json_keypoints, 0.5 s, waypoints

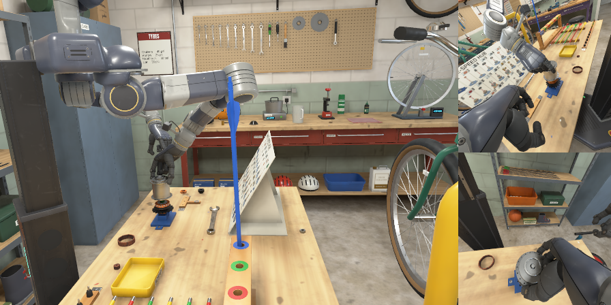R 256 -14 1013, -36 -26 -89, -30 94 -15, 42, tips 15 7 124, 15 84 124, 6 45 63, -10 43 56, -22 42 51. L 336 181 1045, -26 -4 -97, -15 99 0, 17, tips 17 -25 107, 17 -70 108, 7 -43 74, -10 -40 66, -22 -39 60. Base. Camera -221 -1005 1393, 60 76 -26, 78 -63 -3
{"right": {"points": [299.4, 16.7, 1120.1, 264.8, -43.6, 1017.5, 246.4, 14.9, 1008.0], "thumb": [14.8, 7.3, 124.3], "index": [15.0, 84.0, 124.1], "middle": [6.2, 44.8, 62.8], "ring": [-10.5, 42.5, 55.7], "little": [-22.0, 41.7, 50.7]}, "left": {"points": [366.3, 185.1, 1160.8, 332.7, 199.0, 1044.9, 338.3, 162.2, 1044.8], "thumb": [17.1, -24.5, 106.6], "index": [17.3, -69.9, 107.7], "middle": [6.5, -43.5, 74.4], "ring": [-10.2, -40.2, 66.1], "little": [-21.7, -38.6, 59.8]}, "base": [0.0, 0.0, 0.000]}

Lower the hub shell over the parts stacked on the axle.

{"right": {"points": [299.4, 17.2, 1117.9, 262.7, -35.9, 1014.1, 248.8, 8.2, 1007.0], "thumb": [17.1, 23.1, 123.8], "index": [16.1, 71.1, 123.1], "middle": [6.3, 44.8, 62.8], "ring": [-10.7, 42.8, 55.4], "little": [-21.6, 41.7, 50.7]}, "left": {"points": [366.2, 184.9, 1160.8, 332.7, 198.8, 1044.9, 338.3, 162.1, 1044.8], "thumb": [17.0, -24.6, 106.6], "middle": [6.5, -43.5, 74.6], "ring": [-10.3, -40.2, 66.0], "little": [-21.4, -38.6, 59.8]}, "base": [0.0, -0.1, 0.000]}
